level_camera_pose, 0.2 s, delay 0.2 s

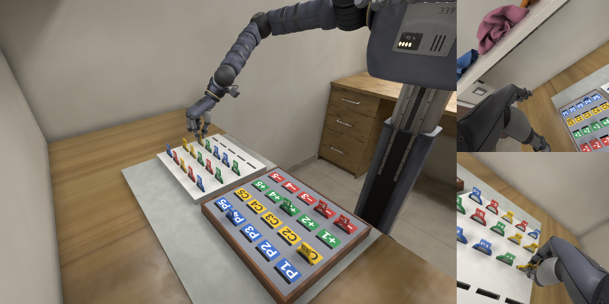R -112 399 752, -5 100 -3, -88 -6 -47, 0, tips 15 38 124, 16 54 126, 6 43 74, -10 40 66, -22 39 59. L 181 -4 312, 0 100 0, 78 0 63, 96, tips 15 12 123, 21 -106 124, 4 -106 125, -13 -107 122, -28 -104 102. Base. Camera 1325, -1 53 85, 100 3 0
R472600438495600497412494453000t500500500i500500500m500500500r500500500l500500500 L545499328500600500578500563096t500500500i500500500m500500500r500500500l500500500 B500500500

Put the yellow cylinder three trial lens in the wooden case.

R472595438t501507497i501492497m500500497r500500497l501500498
